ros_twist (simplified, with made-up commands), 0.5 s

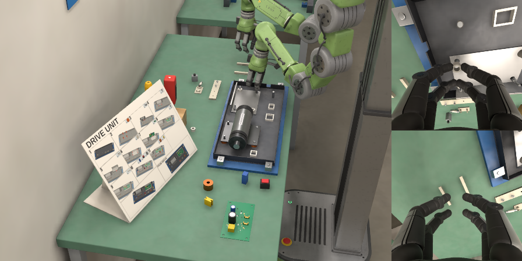R 414 -325 120, 0 0 -100, 41 91 0, 21, tips 19 -19 146, 18 19 147, -18 19 147, -18 -19 147. L 353 -121 58, 13 -2 -99, 18 98 0, 12, tips 18 14 146, 18 -14 145, -18 -6 145, -18 6 145. Base. Camera 201 1750 1246, 17 -78 -61, -98 -20 -2

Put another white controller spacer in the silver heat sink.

right_twist: {linear: {x: 0.000, y: 0.000, z: 0.000}, angular: {x: 0.00, y: 0.00, z: 0.00}}
right_gripper: {position: 0.022}
right_thumb: {thumb_x: 0.000, thumb_y: 0.000, thumb_z: 0.000}
right_index: {index_x: 0.000, index_y: 0.000, index_z: 0.000}
right_middle: {middle_x: 0.000, middle_y: 0.000, middle_z: 0.000}
right_ring: {ring_x: 0.000, ring_y: 0.000, ring_z: 0.000}
left_twist: {linear: {x: -0.001, y: 0.001, z: -0.024}, angular: {x: 0.00, y: 0.00, z: 0.00}}
left_gripper: {position: 0.000}
left_thumb: {thumb_x: 0.000, thumb_y: 0.000, thumb_z: 0.000}
left_index: {index_x: 0.000, index_y: 0.000, index_z: 0.000}
left_middle: {middle_x: 0.000, middle_y: 0.000, middle_z: 0.000}
left_ring: {ring_x: 0.000, ring_y: 0.000, ring_z: 0.000}
cmd_vel: {linear: {x: 0.000, y: 0.000}, angular: {z: 0.000}}
